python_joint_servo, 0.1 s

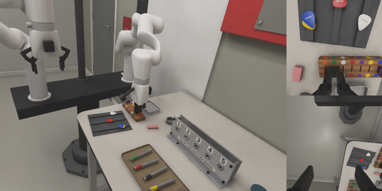R joints 77 -47 -53 122 -36 91 -146, 427 -332 253, 0 0 -100, 0 100 0, 89. L joints 17 37 18 87 -12 58 -60, 593 18 50, 0 0 -100, -99 13 0, 10. Camera 1190 -485 537, -66 59 -46, 61 78 11
right.servo_j([1.345, -0.828, -0.923, 2.122, -0.628, 1.596, -2.543])
right.gripper.move(0.089)
left.servo_j([0.292, 0.637, 0.308, 1.521, -0.213, 1.020, -1.047])
left.gripper.move(0.010)

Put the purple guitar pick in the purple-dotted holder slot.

left.servo_j([0.290, 0.622, 0.312, 1.513, -0.209, 1.041, -1.049])
